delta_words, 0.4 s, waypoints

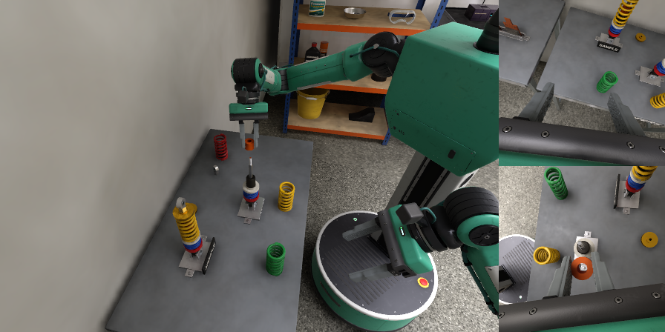R -9 545 653, 2 88 -47, -100 -1 -5, 27. L 194 507 266, -71 70 7, 10 0 100, 76. Base. Camera 1584, -1 70 71, 100 2 0

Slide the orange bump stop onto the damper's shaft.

R right 2 down 3 near 32 tipaway 0 close 10 L right 0 B500500500
